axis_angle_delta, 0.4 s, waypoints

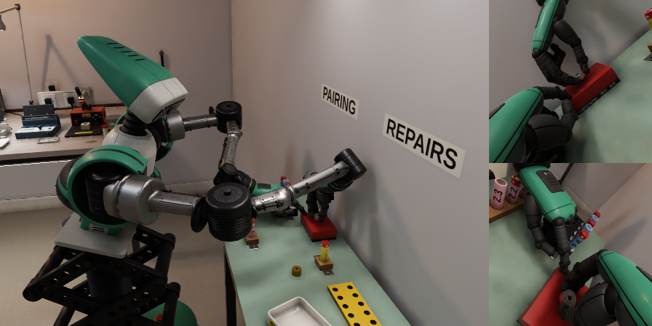R 620 -95 854, 0 -1 -100, -28 96 -1, 15, tips 14 30 124, 24 58 125, 6 62 126, -10 42 56, -22 42 51. L 533 -43 815, 41 -3 -91, -91 3 -41, 0, tips 33 -78 95, 28 -110 121, 5 -40 64, -10 -38 59, -22 -38 54. Base. Camera 368 -998 1402, 5 92 -39, 100 -5 -1

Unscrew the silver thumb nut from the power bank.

right position: 0.1 0.1 -0.1; rotation: 0.00 -0.01 -1.00 11.0; gripper: 1.9; thumb: 0.0 -0.2 0.0; index: 0.0 0.2 0.0; middle: 0.0 0.2 0.0; ring: 0.0 -0.1 0.0; little: 0.0 0.0 0.0
left position: 0.0 0.1 -0.7; rotation: 0.32 0.95 0.03 1.7; thumb: 0.0 0.0 0.0; index: -0.1 1.2 0.3; middle: 0.0 -0.1 0.0; ring: 0.0 0.0 0.0; little: 0.0 0.0 0.0
base: 0.0 0.0 0.0
